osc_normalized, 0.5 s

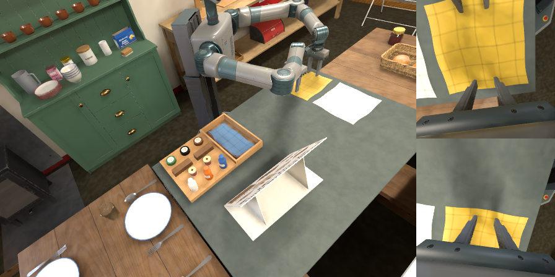R 519 -13 22, 0 0 -100, -85 53 0, 50. L 622 155 23, 0 0 -100, -85 53 0, 49. Base. Camera 594 -1224 985, -36 56 -75, 92 34 -19

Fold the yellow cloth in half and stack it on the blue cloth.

[-0.002, 0.001, -0.045, 0.000, 0.000, 0.000, 0.22, 0.002, 0.001, -0.045, 0.000, 0.003, -0.013, 0.23, 0.000, 0.000, 0.000]
